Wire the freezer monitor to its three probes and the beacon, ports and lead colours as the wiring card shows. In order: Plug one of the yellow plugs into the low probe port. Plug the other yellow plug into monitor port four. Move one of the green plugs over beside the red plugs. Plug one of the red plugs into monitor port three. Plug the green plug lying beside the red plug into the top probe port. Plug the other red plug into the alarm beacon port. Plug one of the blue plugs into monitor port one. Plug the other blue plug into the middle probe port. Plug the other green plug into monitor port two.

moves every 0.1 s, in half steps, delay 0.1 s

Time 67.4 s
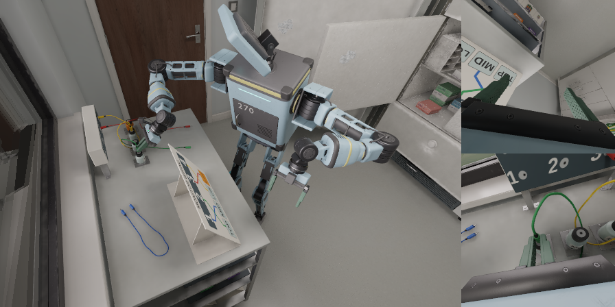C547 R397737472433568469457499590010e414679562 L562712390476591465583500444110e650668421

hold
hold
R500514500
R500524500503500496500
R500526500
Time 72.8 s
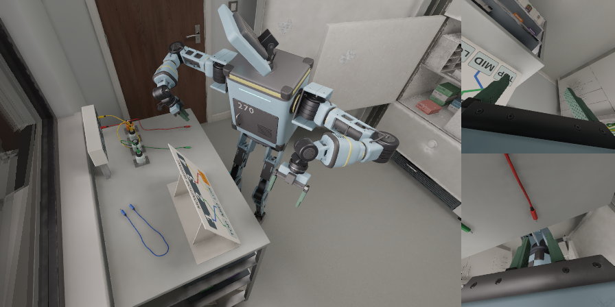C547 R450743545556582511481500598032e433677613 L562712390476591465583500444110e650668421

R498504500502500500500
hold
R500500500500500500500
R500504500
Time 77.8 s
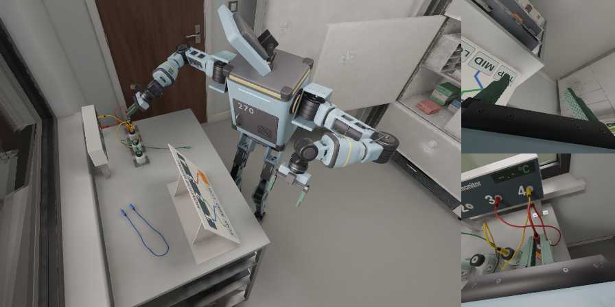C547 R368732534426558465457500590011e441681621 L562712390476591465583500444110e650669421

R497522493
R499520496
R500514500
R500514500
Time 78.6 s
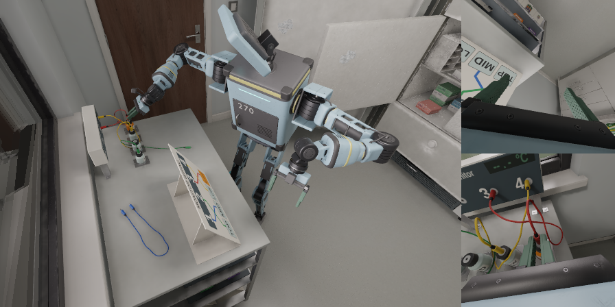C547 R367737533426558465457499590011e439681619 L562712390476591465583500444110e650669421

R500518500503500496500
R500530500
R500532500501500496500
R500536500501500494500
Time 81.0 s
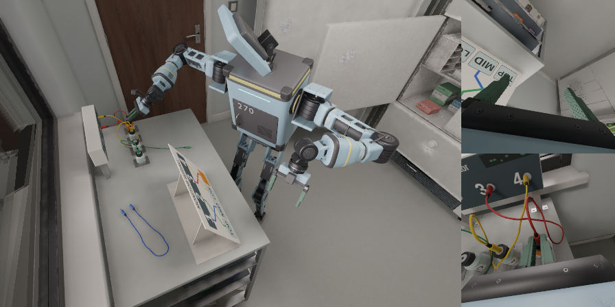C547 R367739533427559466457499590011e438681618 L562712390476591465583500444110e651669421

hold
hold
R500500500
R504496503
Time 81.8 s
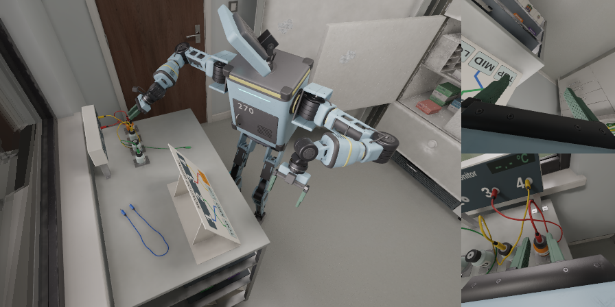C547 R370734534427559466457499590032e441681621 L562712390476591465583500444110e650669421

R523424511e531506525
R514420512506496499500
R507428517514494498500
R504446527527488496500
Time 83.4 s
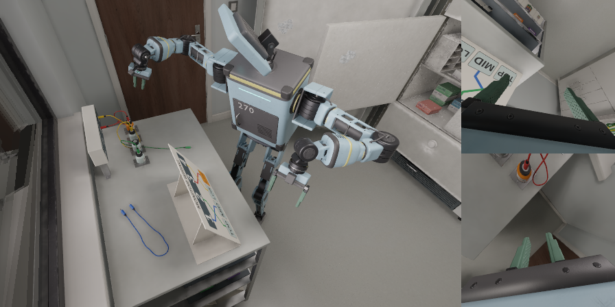C547 R380711572477597507403477501032e445671625 L562712390476591465583500444110e650668421

R507496548525462469500e486504488
R505496535517470478500
R503496523510482485500
R502502510505492493500
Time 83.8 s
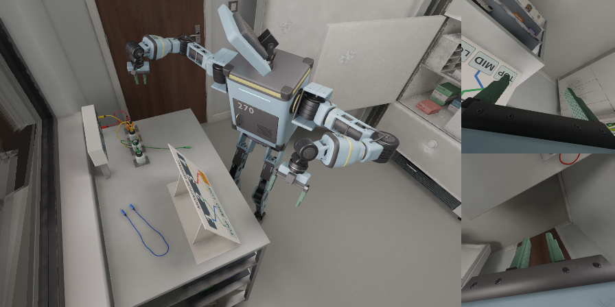C547 R381710581492598519404498474032e442670622 L562712390476591465583500444110e651668421

hold
hold
hold
B501502503
B506508512
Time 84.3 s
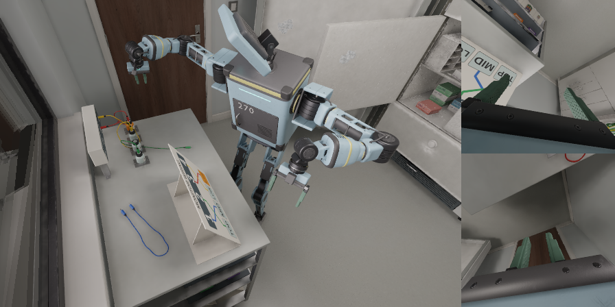C547 R381711582494598520404500472032e442670622 L562712390476591465583500444110e650668421

B511516524
B516523535
B520529543
B521532547
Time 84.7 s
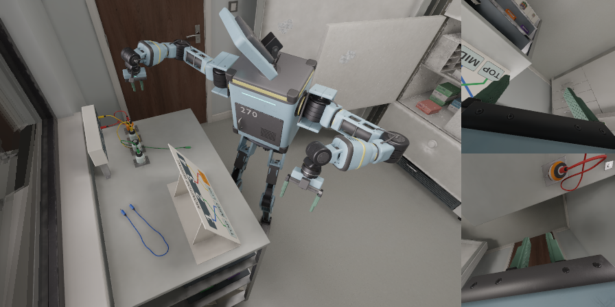C547 R381711559492598519407500464032e439670607 L577712382479591463587500452110e660668421

B521531547
B519528543
R499500504 B515523536
B510516525
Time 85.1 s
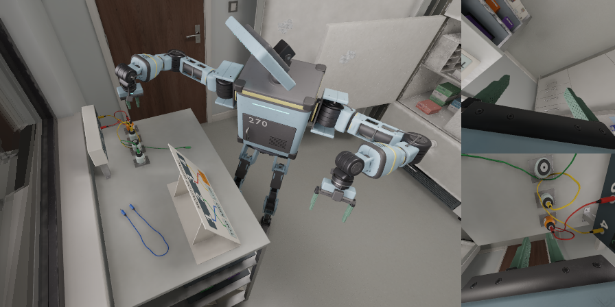C547 R385710520490598518412500452032e435670575 L604712372484591461593500464110e681668422

B505507512
B505504509
B513509520
B524518538
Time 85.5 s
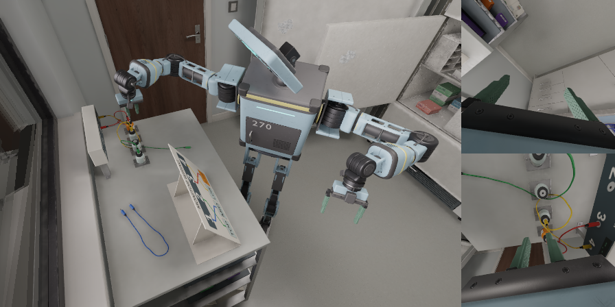C547 R387711508489598517415500448032e435670563 L612712371486590460595500468110e689668424

B533526553
B537530559
B536529557
R499500506500500500500 B530523548
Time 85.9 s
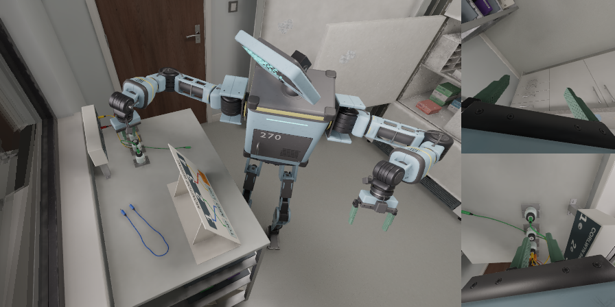C547 R394711467487598516423500436032e434670528 L636712362492591459598500482110e705668427

B520515533
B509507515
hold
hold
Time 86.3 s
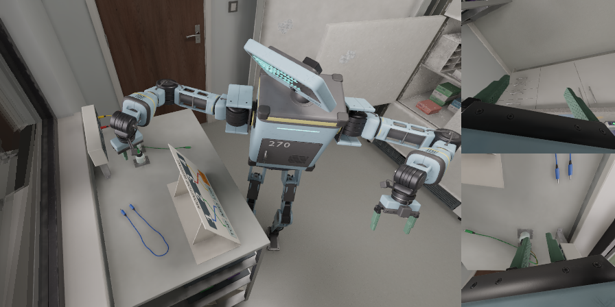C547 R403710437485598515430500428032e436670502 L655712358496591458600501492110e716668430

hold
hold
hold
hold
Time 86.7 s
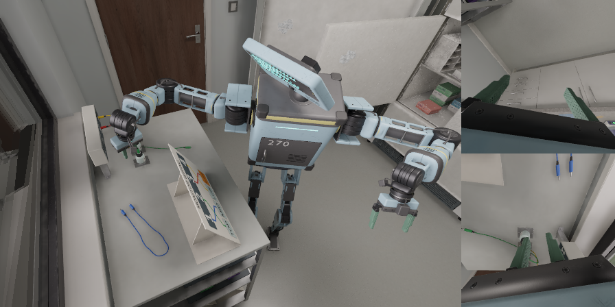C547 R402711439485598515430500429032e436670503 L654712359496591458600500492110e716668430

hold
R499510489
R498522473
R497540452
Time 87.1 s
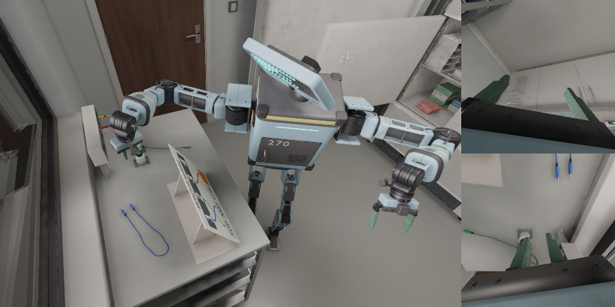C547 R402712437485598514430500429032e435670502 L654712360496591458600500492110e716668430

R495554435
R496566421500502500500
R493572414
R495574415
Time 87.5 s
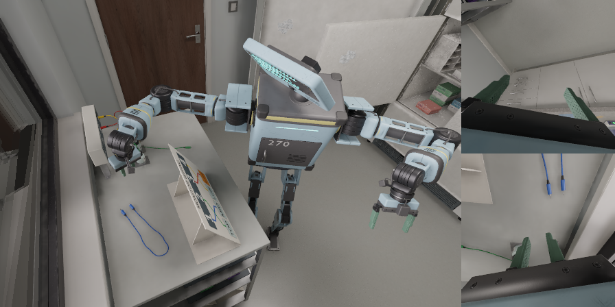C547 R401725422486598515429500429032e432672491 L654712359496591458600500492110e716668430

R494574422
R495568441
R498560460
R498546480
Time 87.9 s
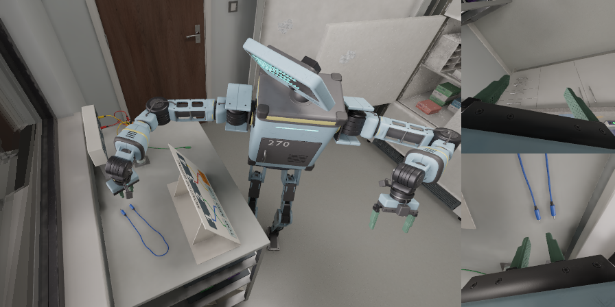C547 R400740407486598515429500429032e431676474 L654712359496591458600500492110e716668430

R498530493
R500514500
hold
R500498500500502500500
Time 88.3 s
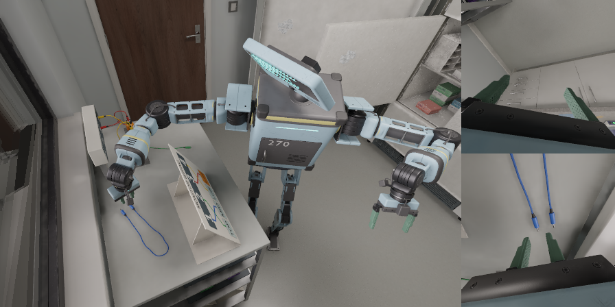C547 R400746406485598515429500429032e431678470 L654712359496591458600500492110e716668430

hold
hold
R504514498500498500500
R508528493
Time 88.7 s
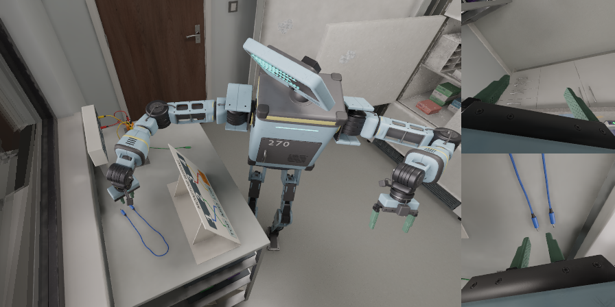C547 R400746406485598515429500430032e431678470 L654712359496591458600500492110e716668430

R511542493500498500500
R511548493
R508544493
R502536497
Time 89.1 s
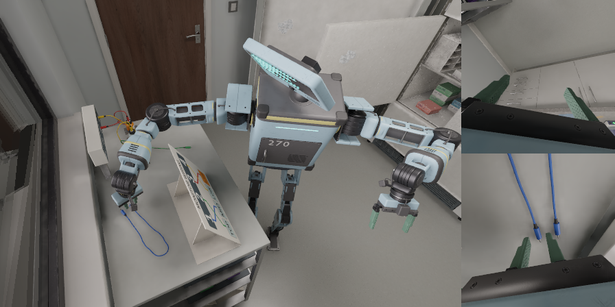C547 R402755404485598515430500429032e432680468 L654712359496591458600500492110e716668430

R500526500
R500516500
R500508500
hold
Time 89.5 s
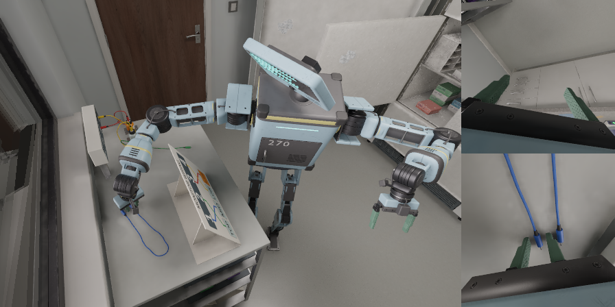C547 R402759404485598515430500429031e432682466 L654712359496591458600500492110e716668430

hold
hold
R500508500500498500468
hold
R497508498499500502500
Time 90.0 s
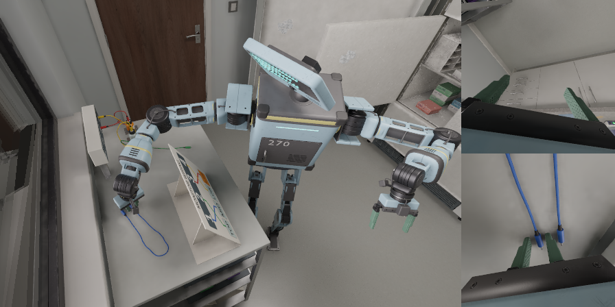C547 R403759404486598515430501428022e432682466 L654712359496591458600500492110e716668430

hold
hold
hold
R497504498
R497496498
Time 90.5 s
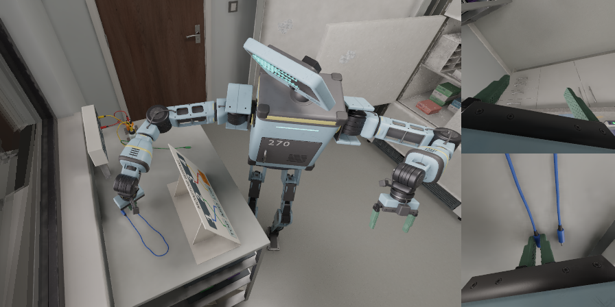C547 R403759404486598515430501429010e432682466 L654712359496591458600500492110e716668430

R497478498
R500454500
R499434507500496500500
R495422519498490499500
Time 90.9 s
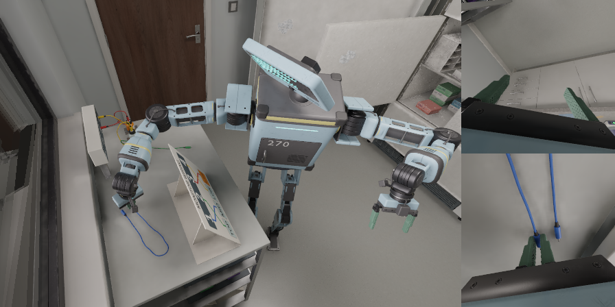C547 R402754404485598514430500429010e432680468 L654712359496591458600500492110e716668430

R487416536500478497500
R480416558500464497500
R477422578500454497500e503474591
R473430593500448497500
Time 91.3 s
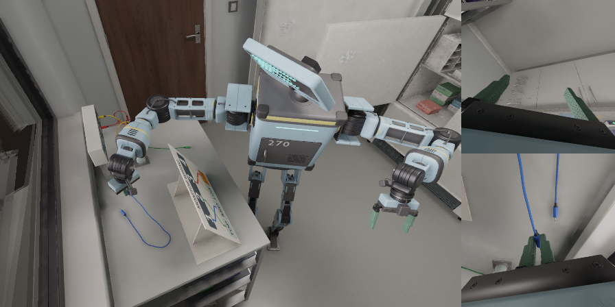C547 R400737411484598511443500418010e431674479 L654712359496591458600500492110e716668430

R470438601500444497500
R467442604500442500500
R468448607500442500500e532486596
R467450608500444503500e537492589
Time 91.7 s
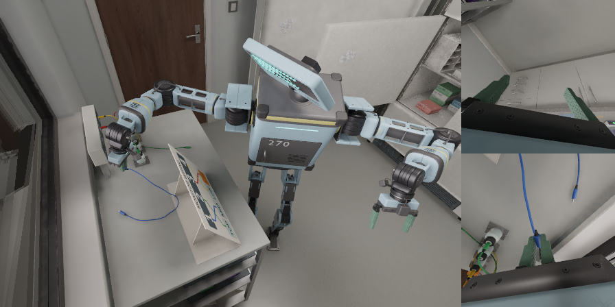C547 R393722433483598503481500402010e435669502 L654712359496591458600500492110e716668430

R467460608500444503500e539494581
R466474605502444504500e540498572
R464494591502452504500e532502553
R466520567500464503500e521508532
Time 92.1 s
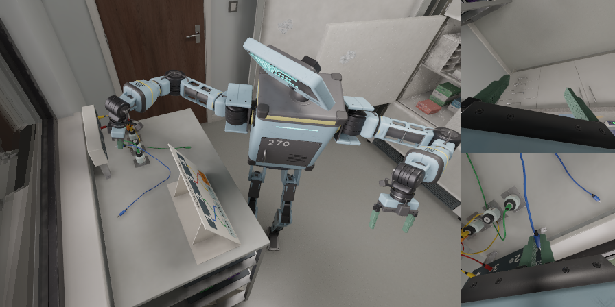C547 R386714457481598495523499403010e444668520 L654712359496591458600500492110e716668430

R466540537500478503500e507512511
R467554510500490503500e493514492
R472552496502496501500e488512483
R481538492
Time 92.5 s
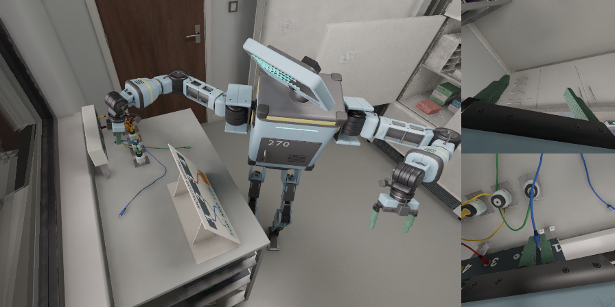C547 R378721466481598491541500409010e446671523 L654712359496591458600500492110e716668430

R489522494
R497508498
R500502500
hold
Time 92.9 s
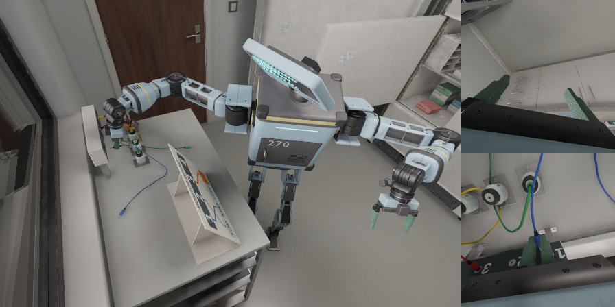C547 R376727465481598492542500409010e444672521 L654712359496591458600500492110e716669430

hold
R495502486500496500500
R491502475500494500500
R487502477501496498500
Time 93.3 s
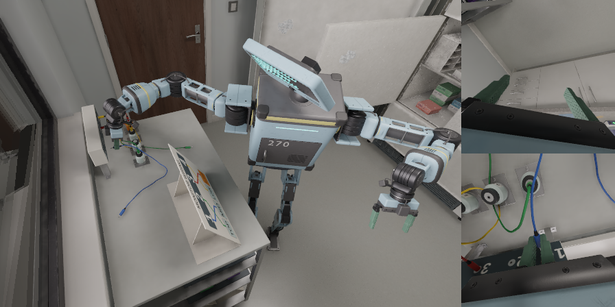C547 R375727464481598491543500410010e444672520 L654712359496591458600500492110e716669430

R484502488
R485500493
R488500496
R489500494
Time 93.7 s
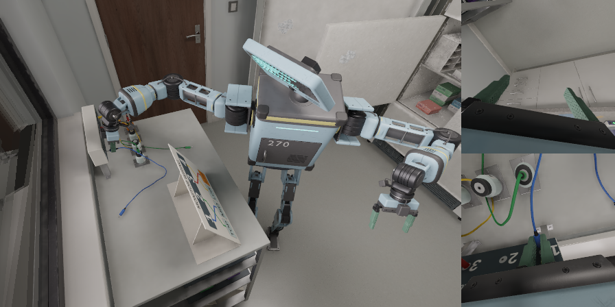C547 R372728460482598491544500410010e441672516 L654712359496591458600500492110e716669430

R488500493
R491500495
hold
hold
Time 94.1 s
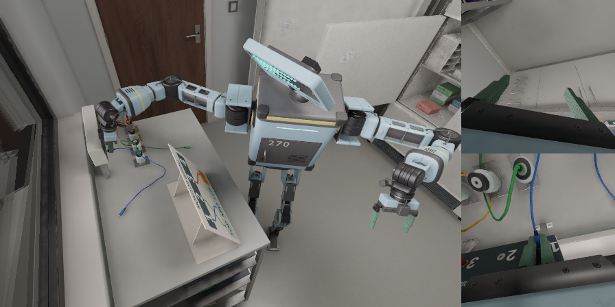C547 R370727459483598492544500410010e440672513 L654712359496591458600500492110e716669430

R489500494498500503500
R482500491
R479500491
R479500491499500504500
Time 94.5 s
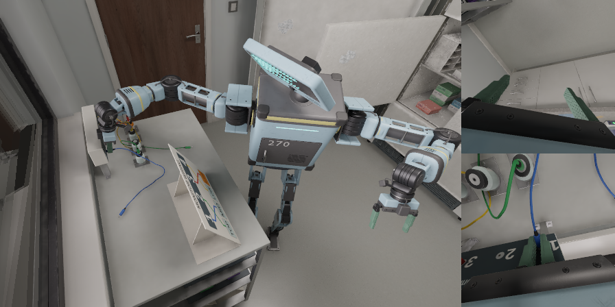C547 R369727459483598491544500410010e439672512 L654712359496591458600500492110e716669430

hold
R482502491497500508500
hold
hold
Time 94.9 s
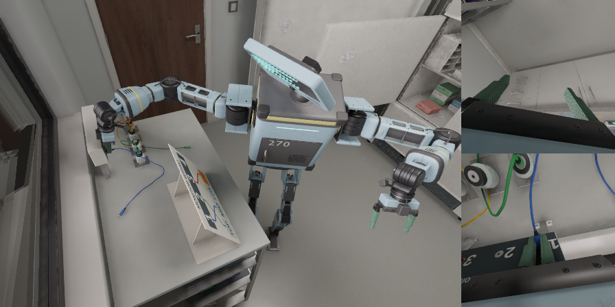C547 R368727459482598491545500411010e439672511 L654712359496591458600500492110e716669430

R485500493
R483500492
hold
R485502493
R491502495
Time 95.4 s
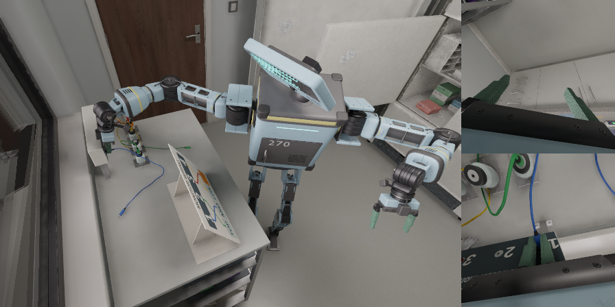C547 R368727458483598491545500411010e439672510 L655712360496591458600501492110e716669430

R494500498498500503500
R497500498499500502500
hold
hold
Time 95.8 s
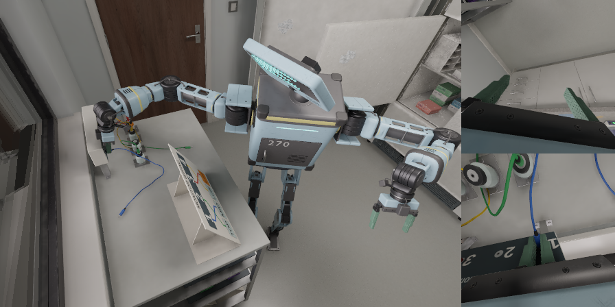C547 R368727458482598491545500411010e439672511 L654712359496591458600500492110e716669430

R498500499
R500500500
R502500501500500500500
Re500508503
hold
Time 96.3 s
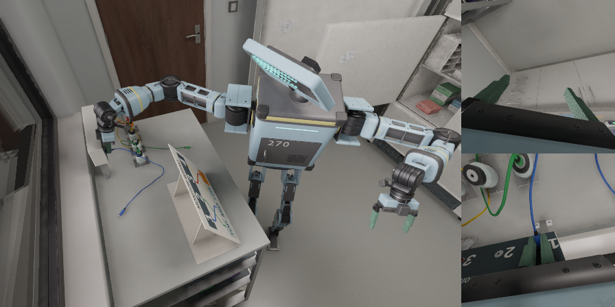C547 R368727458482598491545500410010e439672512 L654712359496591458600500492110e716669430

hold
R502500501500500500522
hold
hold
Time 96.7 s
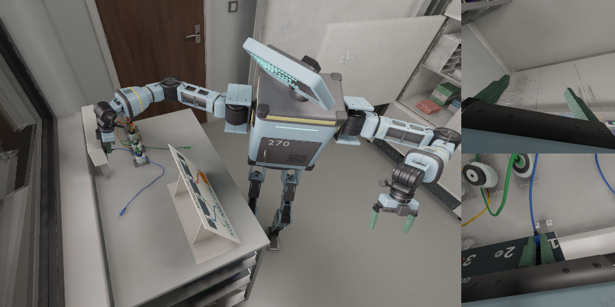C547 R368727458482598491545500410016e439673512 L654712359496591458600500492110e716668430

hold
hold
R501492498
R503482500
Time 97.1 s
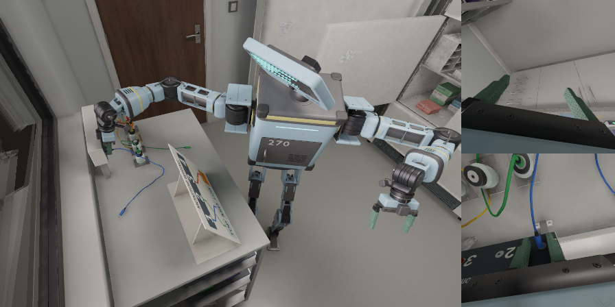C547 R368727459482598491544500410032e439673512 L654712359496591458600500492110e716668430

R507466501500502500500
R512454497497506500500
R518454483491516498500
R525464468485530496500
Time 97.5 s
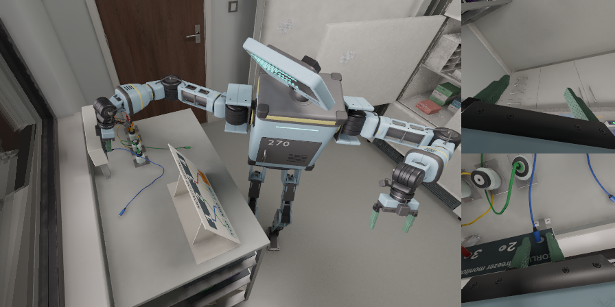C547 R370720458481598490543499410032e440671513 L654712359496591458600500492110e716668430

R531480451476544494500e502510504
R533494437472554494500e502514504
R537506433469558491500e504514508
R537510433467560490500e502512507
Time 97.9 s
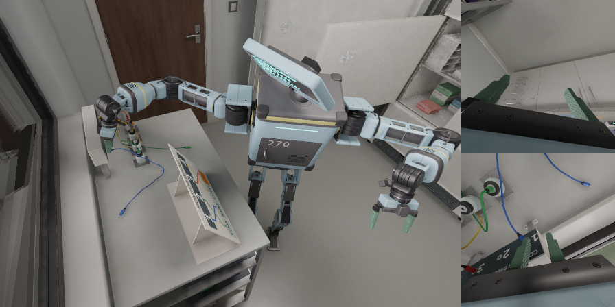C547 R376716448480596481513484402032e440672514 L654712359496591458600500492110e716669430

R536520434468558485500
R536524434467558484500
R536526434466558481500
R536528434466556479500
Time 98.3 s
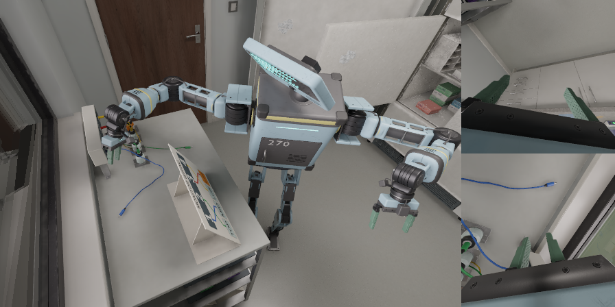C547 R385719434478592468468462413032e441674515 L654712359496591458600500492110e716668430

R536528434464556477500e498516496
R535526436466554476500e496516492
R535526436465552473500e494512488
R536526434465552470500e494512485
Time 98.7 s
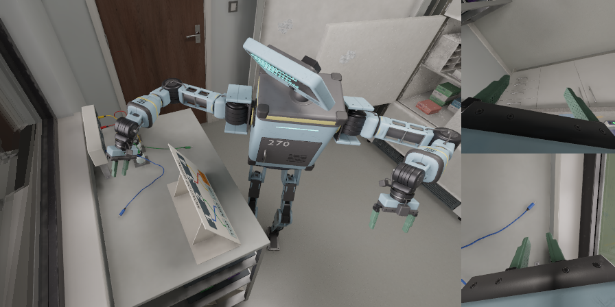C547 R393725419476586455430453447032e440677514 L654712359496591458600500492110e716668430

R537524435465552470500e494514485
R537524435465550467500
R537522435464548465500
R536524437465546463500
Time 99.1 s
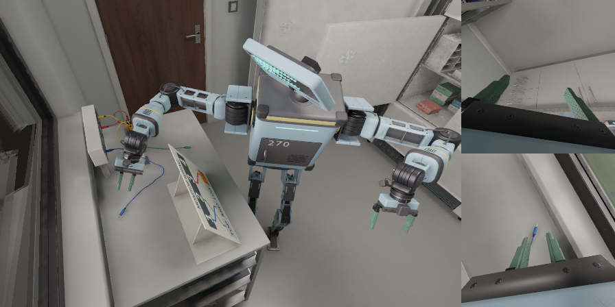C547 R401731405475578443407463490032e438680510 L654712359496591458600500492110e716668430

R531524441467542464500
R523526447470538467500
R509532466478528476500
R495536484485518483500
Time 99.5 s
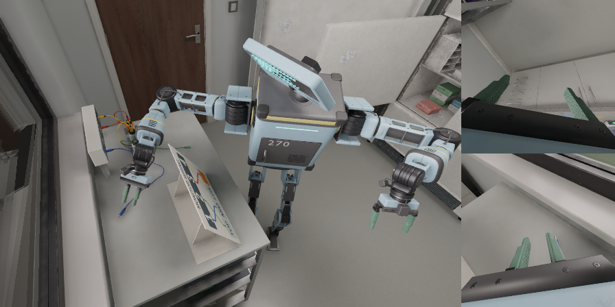C547 R408736392474570433404491527032e436681503 L654712359496591458600500492110e716668430

R487532497
R485524503
R490514503
hold
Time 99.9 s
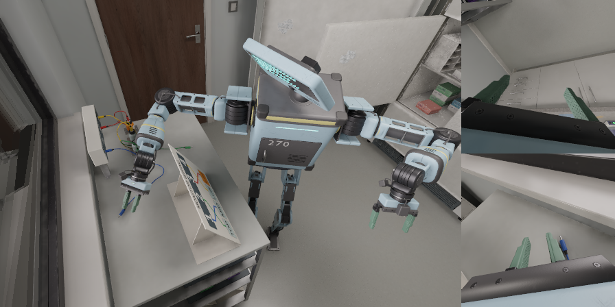C547 R406743390474567431406500535032e435682500 L654712359496591458600500492110e716668430

hold
hold
R483508509
R464520517498498499500e500502500
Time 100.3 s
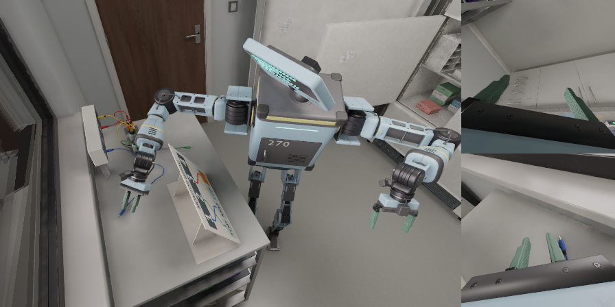C547 R405744390474567431406500535032e435682500 L654712359496591458600500492110e716668430

R450532522498496499500
R444538523499496502500
R459544517
R481544508
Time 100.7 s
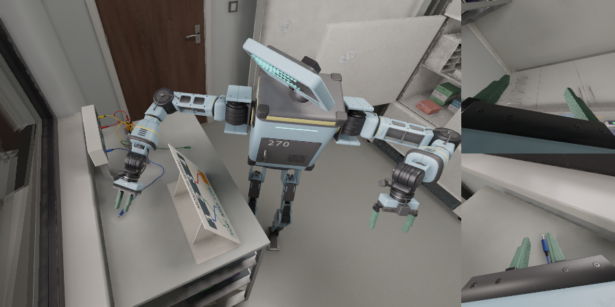C547 R394751395476567430405500532032e434681499 L654712359496591458600500492110e716668430

R495536504
R499526502
R500514500
hold
